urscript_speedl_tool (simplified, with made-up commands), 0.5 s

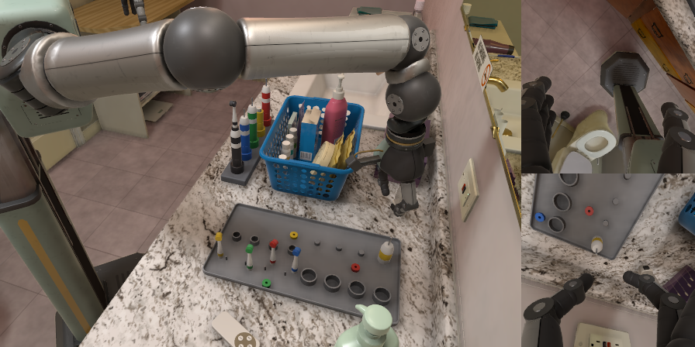R 255 494 513, 12 99 7, -22 -4 97, 35, tips 0 -27 145, 23 102 129, 0 26 146, -23 102 129. L -347 324 1083, 0 100 0, 42 0 -91, 126, tips 0 76 145, 23 -74 147, 0 -74 147, -23 -74 147. Base. Camera 670, 0 64 77, 100 0 0

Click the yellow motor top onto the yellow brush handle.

right: speedl(in_tool([0.000, -0.041, 0.128, 0.00, -0.02, 0.04]), a=5)
right: rq_move(183)
right: set_thumb([0.000, 0.000, 0.000])
right: set_index([0.000, 0.000, 0.000])
right: set_middle([0.000, 0.000, 0.000])
right: set_ring([0.000, 0.000, 0.000])
left: speedl(in_tool([0.000, 0.001, 0.000, 0.00, 0.00, 0.00]), a=5)
left: rq_move(0)
left: set_thumb([0.000, 0.000, 0.000])
left: set_index([0.000, 0.000, 0.000])
left: set_middle([0.000, 0.000, 0.000])
left: set_ring([0.000, 0.000, 0.000])
set_base([0.000, 0.000, 0.000])
